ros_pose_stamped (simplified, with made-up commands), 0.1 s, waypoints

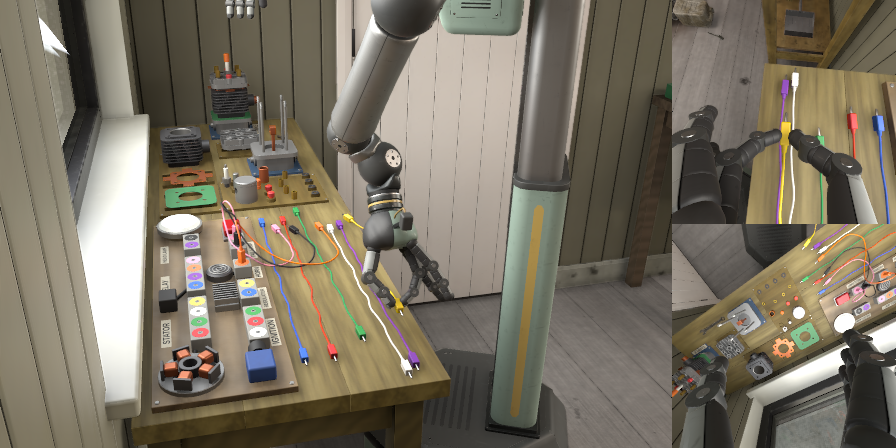R 547 40 454, 0 0 -100, 0 100 0, 126, tips 0 -75 145, 23 74 147, 0 74 147, -23 74 147. L 118 572 67, -25 52 -82, 89 45 2, 6, tips 0 14 143, 23 -80 144, 0 -10 144, -23 -85 143. Base. Camera -32 1587 686, 22 -88 -43, -97 -24 -1
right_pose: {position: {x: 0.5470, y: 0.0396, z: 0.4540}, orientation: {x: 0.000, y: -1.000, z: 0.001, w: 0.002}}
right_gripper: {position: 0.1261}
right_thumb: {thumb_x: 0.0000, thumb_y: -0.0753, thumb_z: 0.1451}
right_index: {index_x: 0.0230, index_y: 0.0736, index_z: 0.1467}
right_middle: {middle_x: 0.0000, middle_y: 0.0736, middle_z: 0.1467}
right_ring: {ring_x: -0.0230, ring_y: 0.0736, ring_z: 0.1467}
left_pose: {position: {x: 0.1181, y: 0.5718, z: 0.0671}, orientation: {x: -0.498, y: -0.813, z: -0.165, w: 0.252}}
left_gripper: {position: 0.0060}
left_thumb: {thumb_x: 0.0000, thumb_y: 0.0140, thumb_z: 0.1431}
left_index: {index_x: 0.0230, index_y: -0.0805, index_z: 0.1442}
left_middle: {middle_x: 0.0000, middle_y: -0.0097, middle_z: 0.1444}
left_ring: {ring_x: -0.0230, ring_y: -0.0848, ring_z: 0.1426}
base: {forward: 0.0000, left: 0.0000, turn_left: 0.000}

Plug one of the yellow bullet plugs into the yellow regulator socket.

right_pose: {position: {x: 0.5463, y: 0.0395, z: 0.4542}, orientation: {x: 0.000, y: -1.000, z: 0.001, w: 0.001}}
left_pose: {position: {x: 0.1908, y: 0.5581, z: 0.1122}, orientation: {x: -0.519, y: -0.850, z: -0.047, w: 0.074}}
left_gripper: {position: 0.0000}
left_thumb: {thumb_x: 0.0000, thumb_y: -0.0039, thumb_z: 0.1352}
left_index: {index_x: 0.0230, index_y: -0.0777, index_z: 0.1455}
left_middle: {middle_x: 0.0000, middle_y: 0.0151, middle_z: 0.1296}
left_ring: {ring_x: -0.0230, ring_y: -0.0885, ring_z: 0.1403}
base: {forward: 0.0007, left: 0.0001, turn_left: 0.000}
